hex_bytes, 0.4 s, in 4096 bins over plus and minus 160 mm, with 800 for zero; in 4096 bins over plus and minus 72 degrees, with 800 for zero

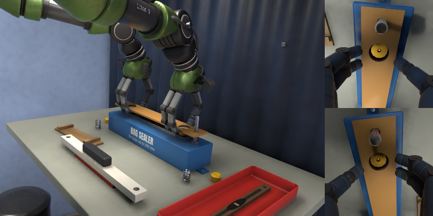R 64 219 656, -3 100 -3, -76 -4 -65, 45, tips 0 -30 145, 12 32 146, -12 32 146. L -68 221 807, -3 100 -3, 75 4 65, 45, tips 0 30 145, 12 -32 147, -12 -32 147. Base. Camera 313, 2 26 96, 100 -7 0

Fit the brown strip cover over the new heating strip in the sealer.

8097F887C800800800C238008008008008008008008008007FE80F87B800800800C35800800800800800800800800800800800800
